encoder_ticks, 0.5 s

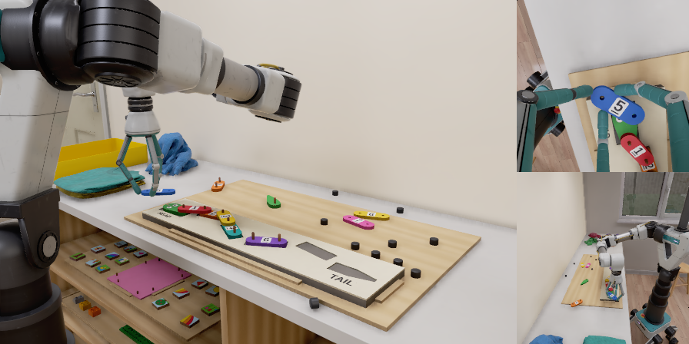R joints 73 29 -75 101 -106 98 -38, 467 -22 72, 0 1 -100, 29 -96 -1, 34, tips 0 -22 199, 21 12 199, -21 12 200. Torso joints 341. Base. Camera -555 -499 409, 95 18 -26, 18 -98 -2
2882,2383,1199,3203,846,3165,1613,34,0,-22,199,21,12,199,-21,12,200,341,0,0,2048

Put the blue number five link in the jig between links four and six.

2836,2646,1263,3444,900,3178,1880,20,0,-20,199,18,10,199,-18,11,199,340,0,0,2048
